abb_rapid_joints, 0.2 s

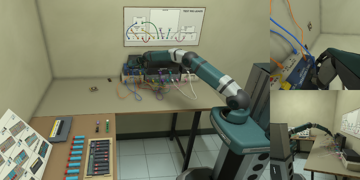R joints 54 62 48 14 -62, 541 -692 980, -12 -73 -67, 99 -15 -2, 5, tips 18 33 107, 18 59 108, 6 45 63. Torso joints 606. Base. Camera 695 767 1633, -10 -85 -51, -99 11 2
MoveAbsJ [53.6,61.6,48.1,13.6,-62.1], vmax, fine, tool0;
g_MoveTo 4.6;
Set_thumb [17.8,32.6,106.6];
Set_index [18.1,59.2,108.3];
Set_middle [6.2,45.3,62.5];
Set_torso [606.1];
Set_base [0.0,0.0,0.0];

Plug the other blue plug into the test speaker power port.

MoveAbsJ [53.8,62.5,46.3,14.2,-62.2], vmax, fine, tool0;
g_MoveTo 0.6;
Set_thumb [17.9,39.7,102.6];
Set_index [19.7,50.1,103.3];
Set_middle [6.8,45.4,63.2];
